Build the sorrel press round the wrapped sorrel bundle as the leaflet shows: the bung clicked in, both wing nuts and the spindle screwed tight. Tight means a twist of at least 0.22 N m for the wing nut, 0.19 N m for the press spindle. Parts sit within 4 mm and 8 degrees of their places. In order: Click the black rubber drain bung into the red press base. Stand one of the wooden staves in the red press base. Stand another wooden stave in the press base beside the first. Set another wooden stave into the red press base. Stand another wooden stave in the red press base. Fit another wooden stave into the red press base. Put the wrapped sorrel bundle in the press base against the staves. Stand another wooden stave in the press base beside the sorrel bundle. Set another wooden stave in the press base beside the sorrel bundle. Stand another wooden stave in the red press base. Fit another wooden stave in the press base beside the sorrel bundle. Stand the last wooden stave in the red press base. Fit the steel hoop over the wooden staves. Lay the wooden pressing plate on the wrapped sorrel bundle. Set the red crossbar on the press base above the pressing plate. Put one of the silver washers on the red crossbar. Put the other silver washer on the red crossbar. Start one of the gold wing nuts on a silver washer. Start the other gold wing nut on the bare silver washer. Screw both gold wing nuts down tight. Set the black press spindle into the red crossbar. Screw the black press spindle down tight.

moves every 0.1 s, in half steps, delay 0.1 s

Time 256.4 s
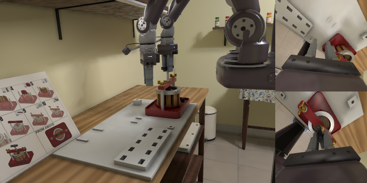C514 R536540514501600500445500584021e583432510 L511546465500600500485500599030e548435442

R503496499500434500540
R503500499500396500530
R503500499500390500500
R502500501500390500500
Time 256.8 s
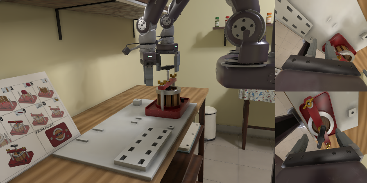C514 R536540514501600501409501541092e583432510 L511546465500600500485500599030e548435442

R504498501498390499500
R503498499498390499500
R503498499500390500500
R503498499500390500500
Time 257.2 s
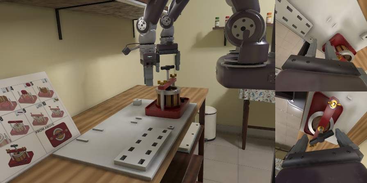C514 R536540514501600500405501469092e583432510 L511546465500600500485500599030e548435442

R502498501500390500500
R502500501500390500500
R503500499498392499500
R503498499498392499500
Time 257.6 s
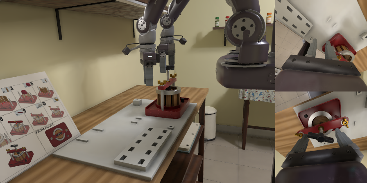C514 R536540514501600501459501409092e583432510 L511546465500600500485500599030e548435442

R502498501500390500460
R502498501500390500460
R503498499500398500460
R503498499500436500460
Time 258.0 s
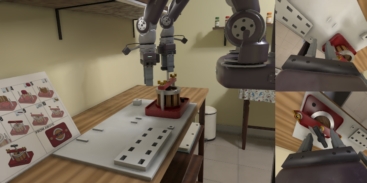C514 R536540514502600500540500408051e583432510 L511546465500600500485500599030e548435442

R503498499500478500460
R502498501500498500479
hold
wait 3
R502498501500546500500
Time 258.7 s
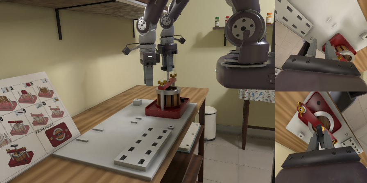C514 R536540514502600501556500417021e583432510 L511546465500600500485500599030e548435442

R502498501502594501500
R502498501502610501500
R502498501502608501500
R502498501502608501500
